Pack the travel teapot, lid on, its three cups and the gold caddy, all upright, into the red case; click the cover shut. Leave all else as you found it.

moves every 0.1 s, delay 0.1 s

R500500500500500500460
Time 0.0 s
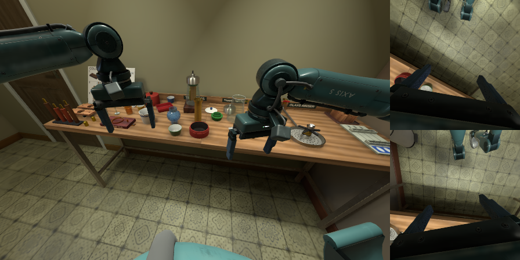C537 R541572314500600499402500479110e613528294 L454557327500600501402500480110e401514276

R502501502500500500460
R505502506500499500460
R511505513501498500460
R517508521501497500460
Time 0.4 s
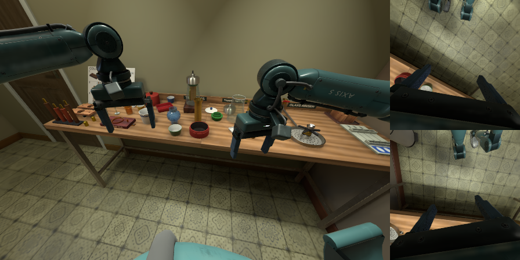C537 R543573317500600500402500478082e614529293 L454557327500600501402500480110e401514276

R521509526500496500460
R522509526500496500460
R518508522500497500466
R512506515500498500500
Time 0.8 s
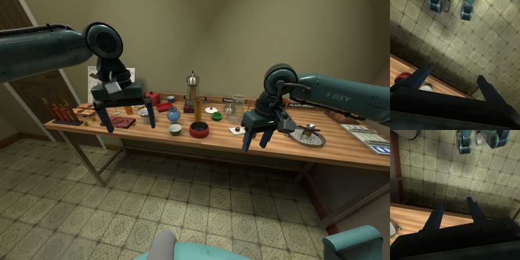C537 R552577328500600500404500473046e617533291 L454557327500600501402500480110e401514276

R506503508
hold
hold
hold
B502501499
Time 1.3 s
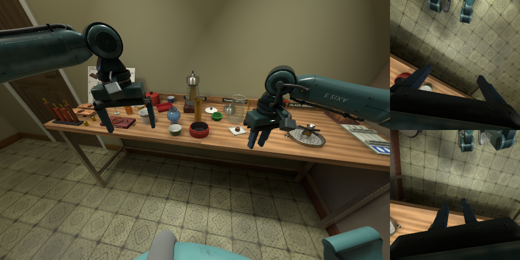C537 R553578330500600500404500472030e617533290 L454557327500600501402500480110e401514276

B507504495
B514507490
R500500501 B522511484
B530515480
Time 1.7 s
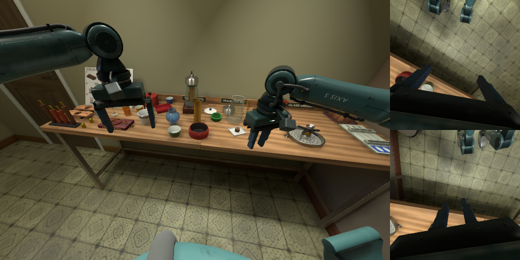C537 R553578330500600500404500472030e617533291 L454557327500600501402500480110e401514276

B536518475
B542521471
B548523467
B553525464
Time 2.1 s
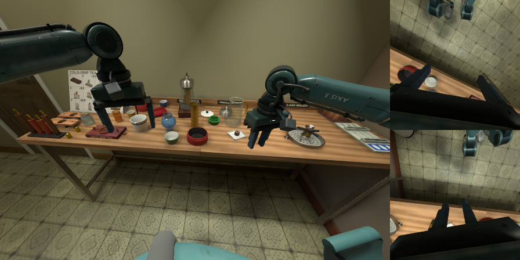C537 R553577330500600500404500472030e617533291 L454557327500600501402500480110e401514276

B557527460
B560529458
B562530457
B564530456
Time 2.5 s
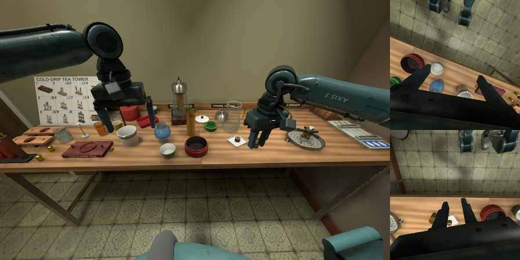C537 R554577330500600500404500472030e617533290 L454557327500600501402500480110e401514276

B565531455
B565531455
B565530455
B562529457
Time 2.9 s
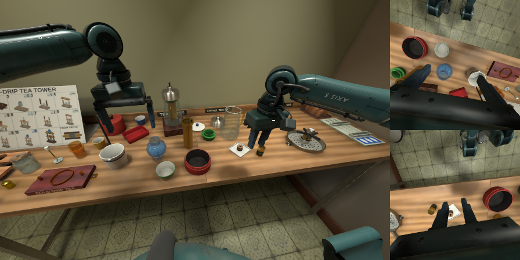C537 R554577330500600500404500472030e617533290 L454557327500600500402500480110e401514276

B559528459
B556527461
B552525464
B547523468
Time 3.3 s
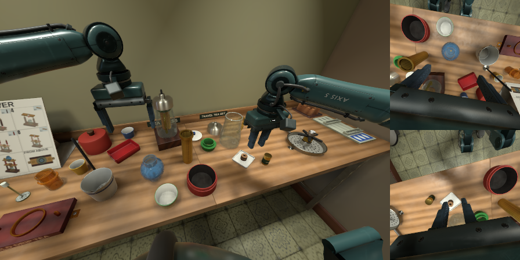C537 R554578330500600500404500472030e617533290 L454557327500600500402500480110e401514275

B540520472
B534517476
B528514480
B521510485
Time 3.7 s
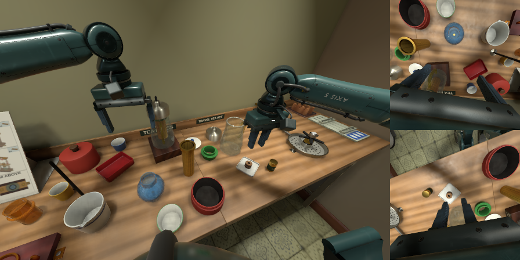C537 R554578330500600500404500472030e617533290 L454557327500600500402500480110e401514275

B513507490
B506503496
hold
hold
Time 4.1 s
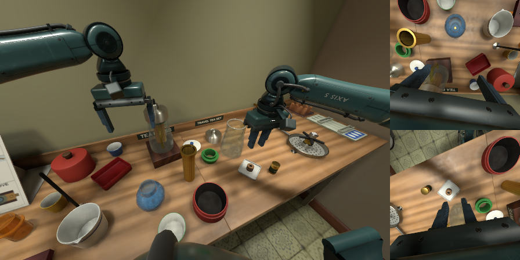C537 R554578330500600500404500472030e617533290 L454557327500600500402500480110e401514276

hold
hold
hold
R500496500e500496500 L500496500e500496500
R500489500e500489500 L500489500e500489500
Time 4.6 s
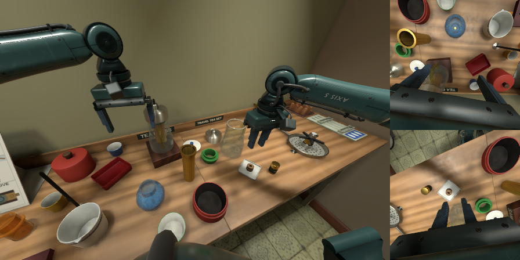C537 R554577330500600500404500472030e617533290 L454557327500600500402500480110e401514275

R500480500e500482500 L500480500e500481500
R500475500e500477500 L500475500e501477500
R500474500e499476500 L500474500e501476500
R500477500e500478500 L500477500e501478500
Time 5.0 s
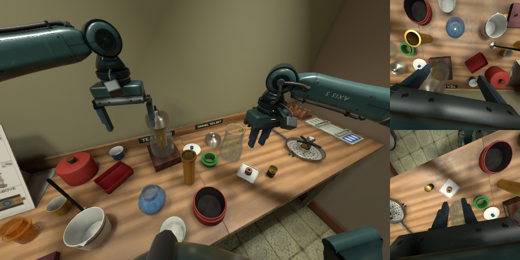C537 R554576330500600500404500472030e617532290 L454555327500600501402500480110e401513275

R500482500e500481500 L500482500e500481500
R500491500e501486500 L500490500e499486501
hold
R500500500 L500501500
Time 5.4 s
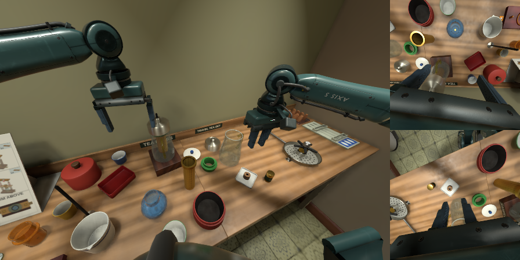C537 R553578330500600500404500472030e617533291 L454557327500600501402500480110e401514276

hold
hold
L498502496
L496506491
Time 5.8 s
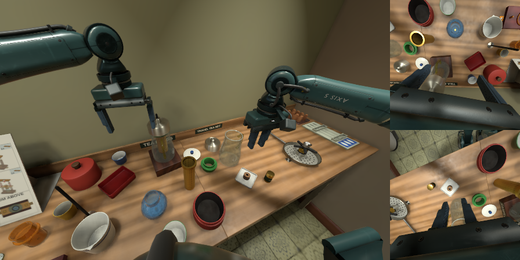C537 R554578330500600500404500472030e617533290 L453557327500600501402500480110e400514275

L492513483
L489520475499500500500
L485527466
L483531461
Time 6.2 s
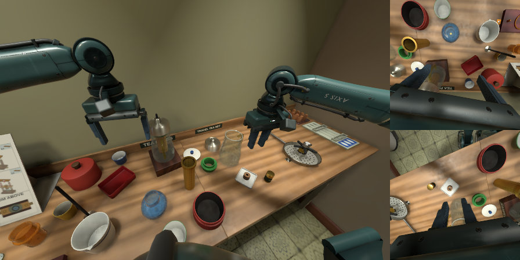C537 R554578330500600500404500472030e617533290 L449565317500600500402500480110e391518269

L482532459
L482532459
L479533460e473515466
L476534462
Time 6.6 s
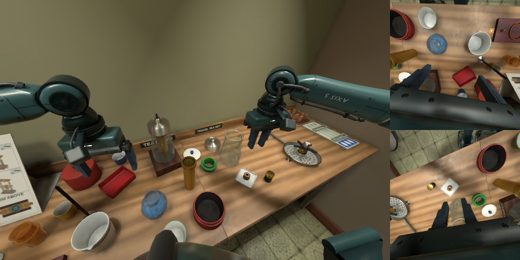C537 R554578330500600500404500472030e617533290 L441580299500600500402500480110e379526256

L474533463
L474534464
L476533469
L480532475
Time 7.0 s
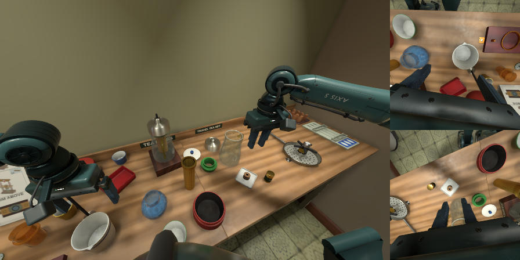C537 R554578330500600500404500472030e617533290 L430594284500600500402500480110e371534239

L487527483
L493521491500500500500
L497512497
L499505499
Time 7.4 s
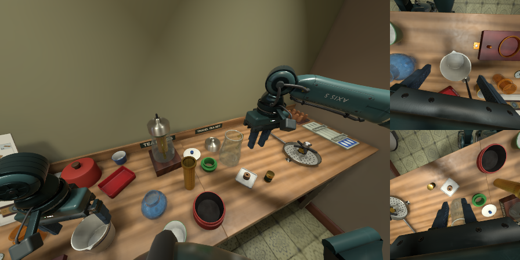C537 R554578330500600500404500472030e617533290 L426603279500600500402500480110e369539232

L500501500
hold
hold
L499503502
L499508503
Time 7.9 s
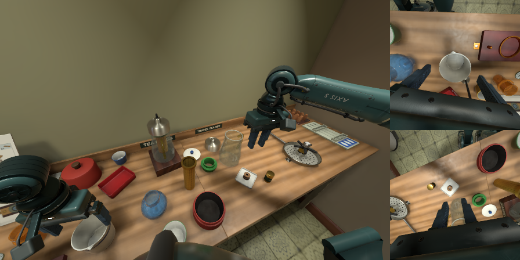C537 R554578330500600500404500472030e617533290 L426604280500600500402500480110e369539233

L499515502
L499521501
L499524501
L500523501e500505505
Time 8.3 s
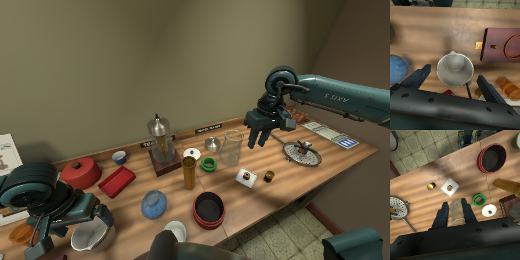C537 R554578330500600500404500472030e617533290 L426612280500600500402500480110e369541234

L500517500e500501504
L500510500
L500504500
hold
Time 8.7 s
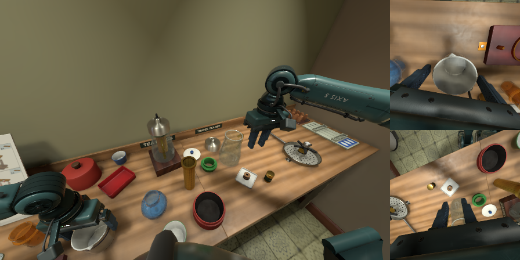C537 R554578330500600500404500472030e617533290 L426618280500600500402500480110e370542236

hold
L500500500500500499474
hold
L500500500500500500500
hold
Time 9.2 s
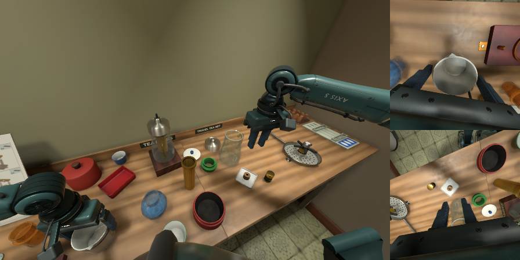C537 R554578330500600500404500472030e617533290 L426618280500600500402500480095e369542235

hold
hold
L500498500500500500491
L500495500
L501489500
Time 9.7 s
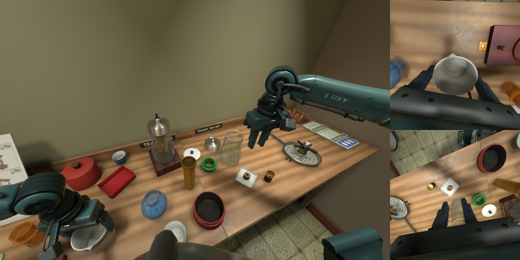C537 R554578330500600500404500472030e617533290 L426617280500600500402500480091e370542235

L502482500
L504473499
L508467498
L515462497
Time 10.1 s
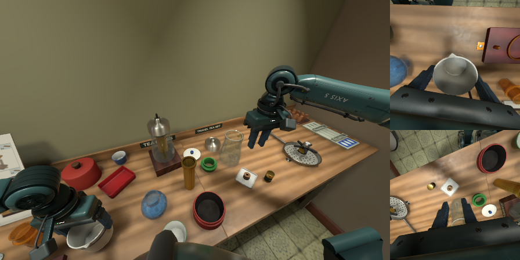C537 R554578330500600500404500472030e617533290 L427609280500600500402500480091e369539234

L522458496
L528457495
L534458494e514474531
L538462495e519471536
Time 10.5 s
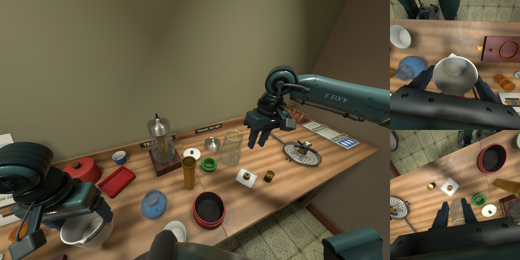C537 R554578330500600500404500472030e617533290 L437591278500600500402500480091e373531244

L543467498e526471542
L547474502500500500500e533472547
L551481506e540475549
L553489509500500500500e546480548
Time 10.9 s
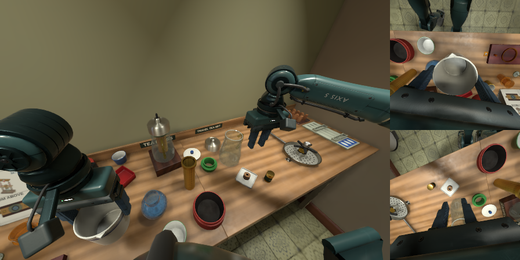C537 R554578330500600500404500472030e617533290 L456578278500600500402500480091e386519263

L554496512e550485544
L554502514e551490539
L553507516
L552511518
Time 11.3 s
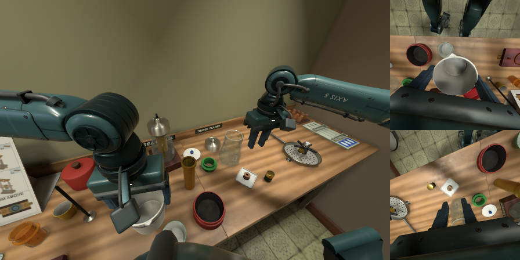C537 R554578330500600500404500472030e617533290 L479577283499600500402499481091e408514281

L550515520
L548519522
L546522522
L541525522e542516514
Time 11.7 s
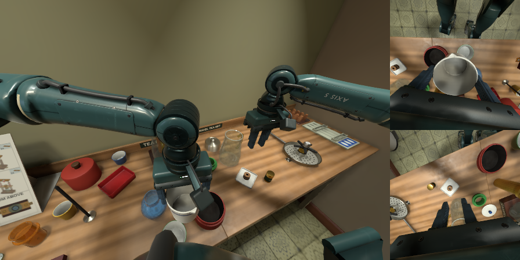C537 R554577330500600500404500472030e617533290 L500584291500600500402499481091e429519291

L534528521e536516510
L524527516e526516507
L514523510e516513504
L506516505
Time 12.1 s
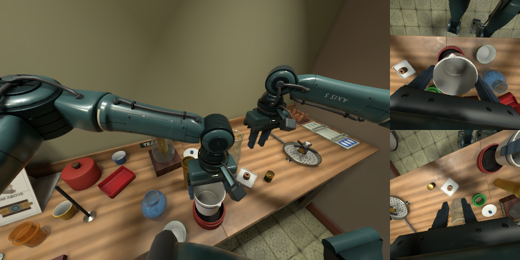C537 R554578330500600500404500472030e617533290 L513596299500600500402500480091e441525294

L501507503
L500502501
hold
hold
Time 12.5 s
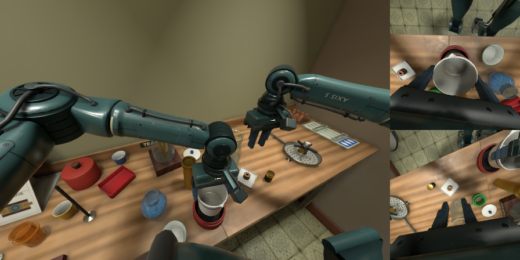C537 R554577330500600500404500472030e617533290 L514599300500600500402500480091e442526294

hold
L500501502
L499505504
L499513504
L500520504
